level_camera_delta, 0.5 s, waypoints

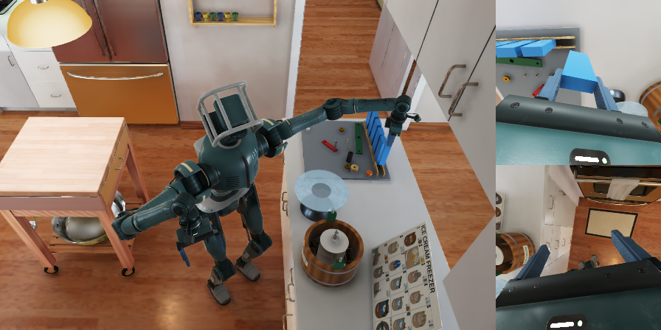R -147 1135 650, 27 91 -33, -93 15 -35, 110. L 662 1224 1305, 0 100 0, -29 0 -96, 54. Base. Camera 1507, 0 73 68, 100 0 0

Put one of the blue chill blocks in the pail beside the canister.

R500500500 L475439458501530500493 B500500500
